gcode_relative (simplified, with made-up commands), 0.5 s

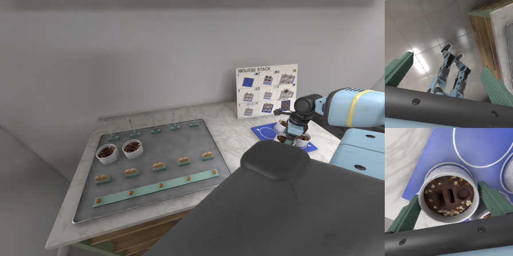R 212 -684 47, 0 -1 -100, 37 -93 1, 91. L 303 332 335, -1 0 -100, 49 -87 -1, 110. Base. Head -39 42. Camera 150 -53 536, 57 -47 -67, -64 -77 0

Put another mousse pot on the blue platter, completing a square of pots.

T1 G91 G1 X1.3 Y1.5 Z27.0 A0.0 B0.0 C0.0 S98.3
